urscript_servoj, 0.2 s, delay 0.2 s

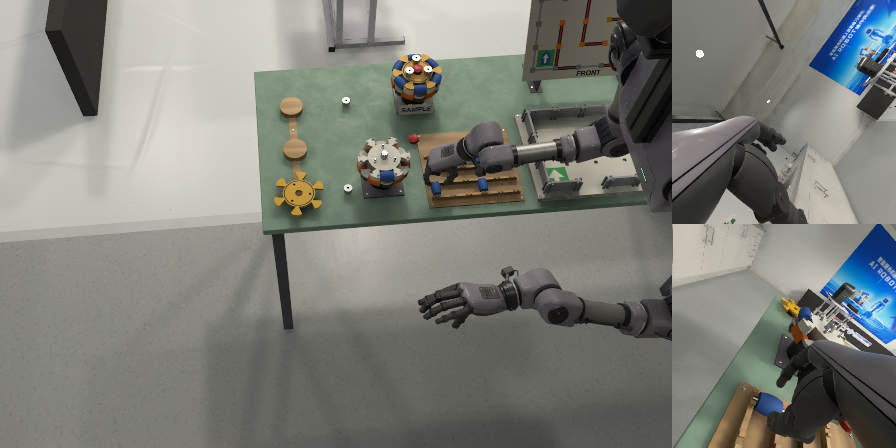R joints -16 1 99 -6 -46 13, 382 -293 858, 0 1 -100, 99 -16 0, 19, tips 15 23 124, 23 70 125, 5 44 74, -11 40 66, -27 38 59. L joints -18 8 125 158 25 -167, 484 216 1095, 72 25 -65, -69 13 -71, 96, tips 15 12 123, 26 -105 124, 5 -106 125, -16 -106 122, -40 -102 103. Torso joints 632. Base. Camera 781 836 2556, -5 -51 -86, -100 8 1
servoj([-0.2831, 0.0205, 1.7216, -0.1113, -0.8010, 0.2255]) # right
rq_move(206) # right
set_thumb([0.015, 0.023, 0.124]) # right
set_index([0.023, 0.070, 0.125]) # right
set_middle([0.005, 0.044, 0.074]) # right
set_ring([-0.011, 0.040, 0.066]) # right
set_little([-0.027, 0.038, 0.059]) # right
servoj([-0.3154, 0.1409, 2.1845, 2.7655, 0.4353, -2.9159]) # left
rq_move(0) # left
set_thumb([0.015, 0.012, 0.123]) # left
set_index([0.026, -0.105, 0.124]) # left
set_middle([0.005, -0.106, 0.125]) # left
set_ring([-0.016, -0.106, 0.122]) # left
set_little([-0.040, -0.102, 0.103]) # left
set_torso([0.632])
set_base([0.000, 0.000, 0.0000])

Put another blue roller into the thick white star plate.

servoj([-0.2714, 0.0212, 1.6618, -0.1167, -0.7544, 0.2313]) # right
set_index([0.022, 0.069, 0.125]) # right
set_little([-0.027, 0.037, 0.059]) # right
set_base([0.000, 0.000, 0.0001])
